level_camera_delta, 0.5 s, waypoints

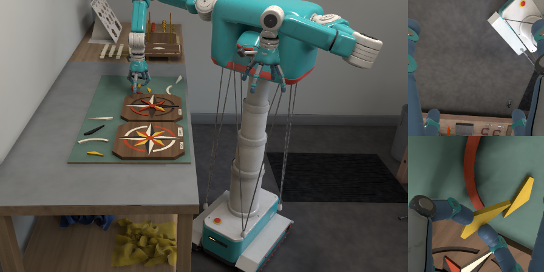R -262 742 1730, 2 100 -1, 99 -2 -12, 11, tips 0 -13 111, 86 0 117, 0 12 112, -85 0 117. L 225 501 1238, 0 100 0, -82 0 57, 126, tips 0 73 123, 73 0 123, 0 -73 123, -73 0 123. Base. Camera 793, 3 50 87, 100 -5 0

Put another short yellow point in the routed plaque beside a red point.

R519500426500437499489t500503498i501500499m500495497r499500500 L500500500 B500500500
